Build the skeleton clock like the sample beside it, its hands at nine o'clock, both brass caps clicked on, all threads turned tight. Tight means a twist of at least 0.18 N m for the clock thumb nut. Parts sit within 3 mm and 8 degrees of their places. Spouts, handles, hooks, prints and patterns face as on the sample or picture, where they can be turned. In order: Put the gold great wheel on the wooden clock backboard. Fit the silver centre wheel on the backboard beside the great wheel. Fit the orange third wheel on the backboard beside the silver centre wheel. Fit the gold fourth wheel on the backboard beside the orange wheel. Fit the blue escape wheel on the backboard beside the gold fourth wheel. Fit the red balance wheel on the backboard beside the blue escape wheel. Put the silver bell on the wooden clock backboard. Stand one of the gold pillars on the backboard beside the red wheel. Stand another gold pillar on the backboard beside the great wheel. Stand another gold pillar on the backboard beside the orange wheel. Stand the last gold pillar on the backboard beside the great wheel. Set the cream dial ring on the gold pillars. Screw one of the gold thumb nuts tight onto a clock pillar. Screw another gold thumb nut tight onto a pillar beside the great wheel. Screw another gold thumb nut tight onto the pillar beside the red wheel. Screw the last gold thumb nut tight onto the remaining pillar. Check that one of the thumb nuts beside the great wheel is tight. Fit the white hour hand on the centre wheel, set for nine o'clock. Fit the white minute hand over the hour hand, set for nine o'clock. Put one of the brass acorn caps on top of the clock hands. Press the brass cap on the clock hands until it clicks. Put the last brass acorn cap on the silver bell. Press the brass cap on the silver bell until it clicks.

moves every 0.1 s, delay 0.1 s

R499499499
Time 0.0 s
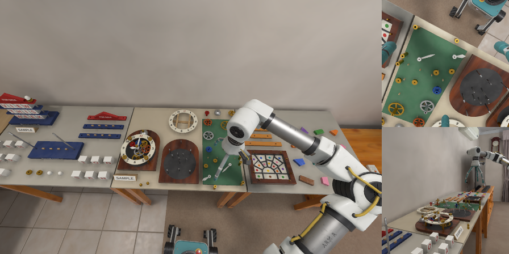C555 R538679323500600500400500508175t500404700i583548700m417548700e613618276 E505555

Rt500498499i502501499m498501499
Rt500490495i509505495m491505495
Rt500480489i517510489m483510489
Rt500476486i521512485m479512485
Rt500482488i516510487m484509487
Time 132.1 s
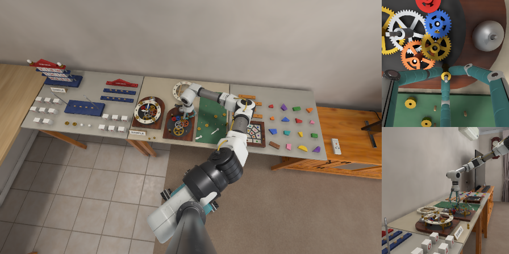C567 R493794393500600502555499583010t500489699i511507699m491506699e569694352 E461567

R504471498t500499500i501501500m499501500
R520464495t500498500i501501500m499501500
R538465491t500498500i502501500m498501500
R555475488t500494500i504502500m494503500
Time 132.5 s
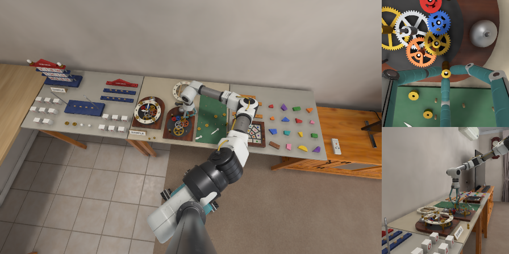C567 R498785392500600502556498583015t500487699i513508700m490507699e577687351 E461567

R562486487499500500500m493503500
R565495487m495503500
R565500487t500498501
R566502487499500500500
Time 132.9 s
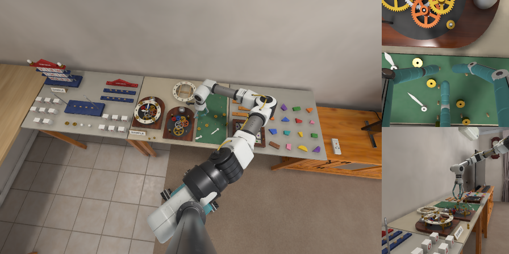C567 R519780388500600502556499583027t500481699i517510700m483510700e592672344 E461567

R566503486t500499500
R566503487
R566504487
R566505487
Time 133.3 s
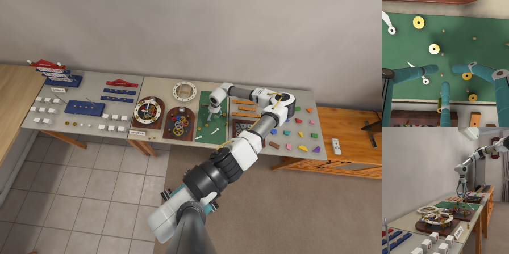C567 R540782384500600501555499583028t500480699i517510700m483510700e599660338 E461567

R563507487499500500500
R553510489
R540512492
R523509494
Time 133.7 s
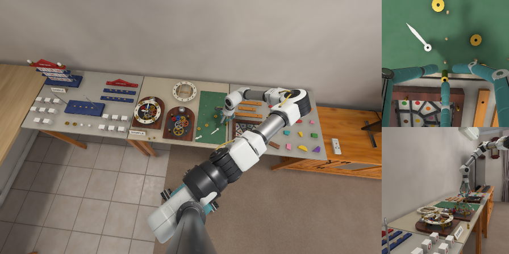C567 R562785380500600500555500583028t500480699i517510700m483510700e603647334 E461567

R510504497
hold
hold
hold
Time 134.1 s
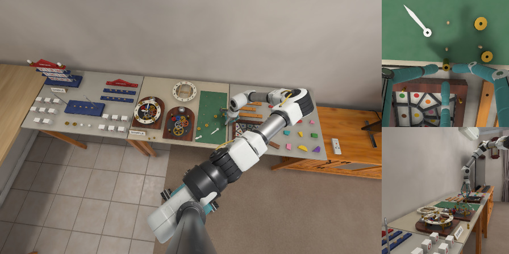C567 R568787379500600500555500583028t500480699i517510700m483510700e603646333 E461567

hold
hold
R499499498
R498499498
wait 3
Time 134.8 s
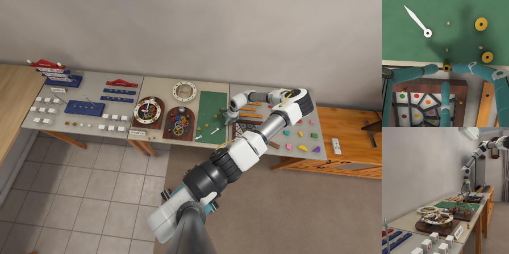C567 R568788379500600500555500583028t500480699i517510700m483510700e603646333 E461567

R500507499
R500515500500500499500
R500521500
R500521500
R500516499
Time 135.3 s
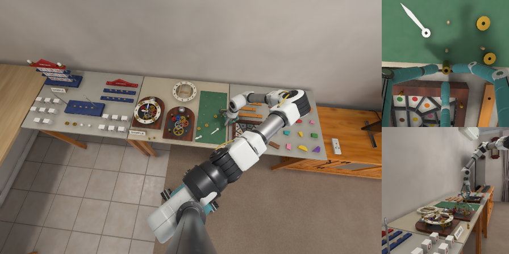C567 R568792380500600500555500583028t500480699i517510700m483510700e603650334 E461567

R499511499
R499506499
hold
hold
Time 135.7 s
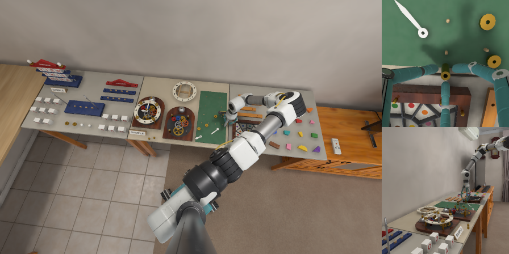C567 R568798380501600500555500583028t500480699i517510700m483510700e602654335 E461567

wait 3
Rt500504500i495497500m504497500
hold
Rt500504500i495497500m504497500
Rt500504500i495497500m504498500
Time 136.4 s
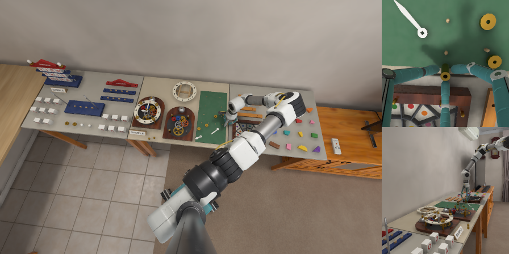C567 R568798380501600500555500583019t500483699i513508700m486508700e602654335 E461567

Rt500504500i495497500m504498500
Rt500504500i495497499m504498500
Rt500501500i498498499m502499500
Rt500504498i493496497m507496497
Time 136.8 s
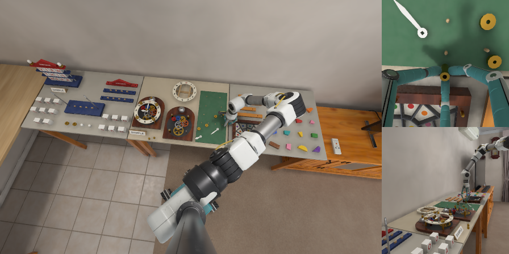C567 R568798380501600500555500583013t500486700i510506700m489506700e602654335 E461567

Rt500505498i492495497m508496497
hold
hold
R498491498t500508497i488493495m511494495
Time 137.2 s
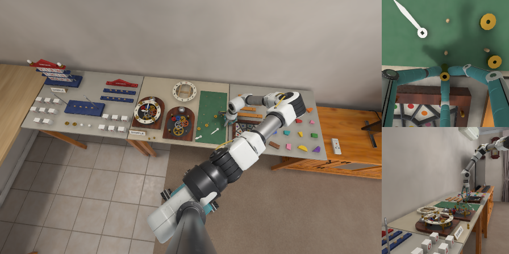C567 R568798380501600500555500583012t500487699i509506700m489506699e602654335 E461567

R494483497t500511496i485491493m515492494
R481476494t500512496i484491493
R466475490i485490493
R453476487m514491494
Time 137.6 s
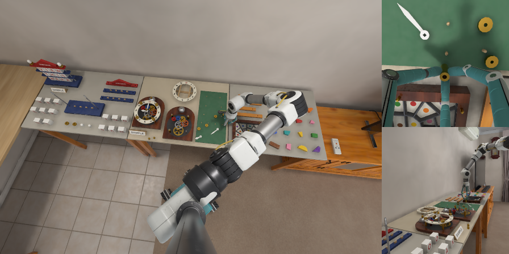C567 R564792379501600500555500583010t500487699i508506699m490506699e602651335 E461567

R445479486
R441482485
R439483485
R439485484
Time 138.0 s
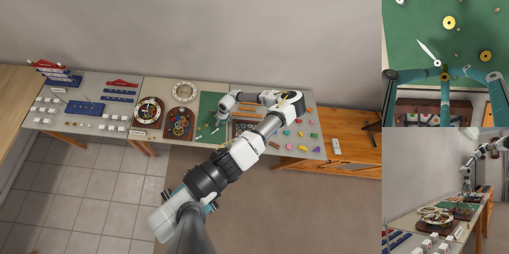C567 R545785374501600500555500583010t500487699i508506699m490506699e601656337 E461567

R439485484
R439485484i487489494m515492494
R439485484
R439486484e476536516
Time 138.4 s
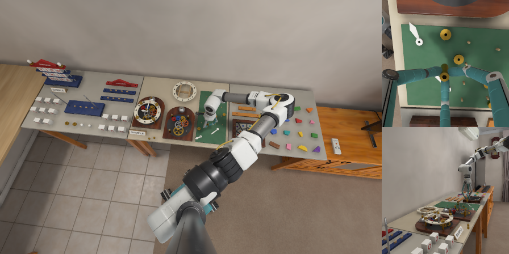C567 R524780369501600500555500583010t500487699i508506699m490506699e596668341 E461567

R439487484e471535518
R439488484
R442490485
R452495487
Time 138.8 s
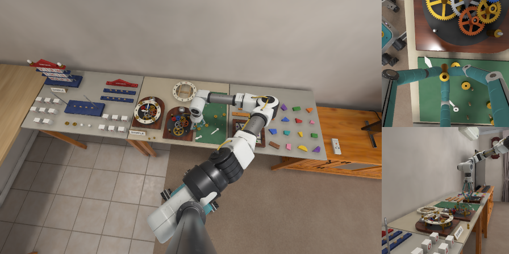C567 R502776364501600500555500583010t500487699i508505699m490506699e583682348 E461567

R464499490
R479502493
R489501496
hold
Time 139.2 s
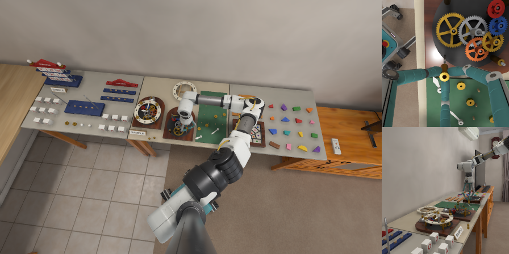C567 R491776361501600500555500583010t500487699i508505699m490506699e577688350 E461567

hold
R500499498i487488494m514491494
hold
hold
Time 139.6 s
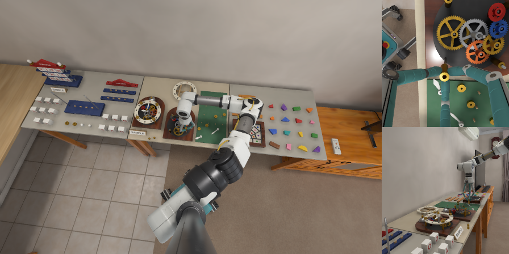C567 R490776361501600500555500583010t500487699i509505699m490506699e576689351 E461567

hold
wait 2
R501499499
hold
hold
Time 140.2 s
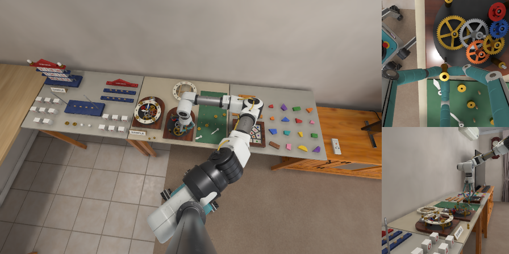C567 R490777361501600500555500583010t500487699i509505699m490506699e576688351 E461567

R500498498
hold
Ri487489494m513490494
R499502499501501500500
R499505500
R499507500501500500500
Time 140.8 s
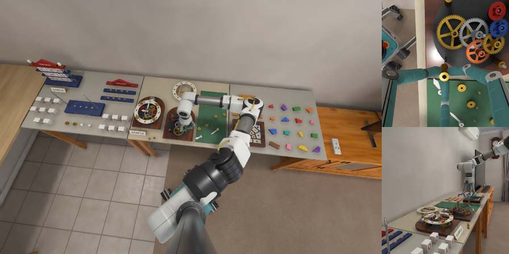C567 R490777361501600500556499583010t500487699i509505699m490505699e576689351 E461567

R500507500
R500508499501500500500
R500510499
R500516499
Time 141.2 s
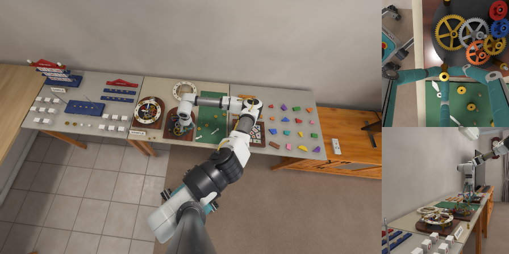C567 R490780361501600501556499583010t500487699i509505699m490505699e576690350 E461567

R500522499
R500526498
R499526498
R500521498
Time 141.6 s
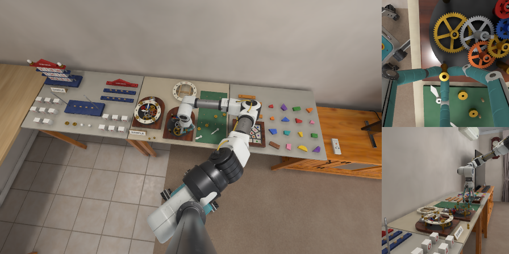C567 R490789361501600501556499583010t500487699i508505699m490505699e574694349 E461567

R500516499
R500509499
hold
hold
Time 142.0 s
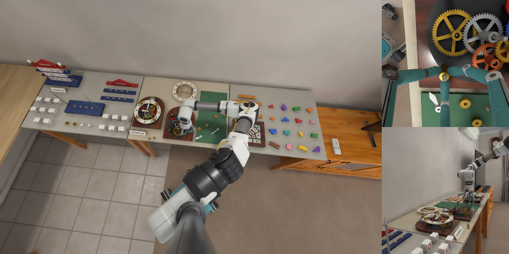C567 R490795361501600501556499583010t500487699i508505699m490505699e574696349 E461567

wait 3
R500497498t500506498i494494497m507495497
R500495498t500499500i500500501m500500501
R500489499i501500500m499500500
R499482499t500499500i501501500m499501500
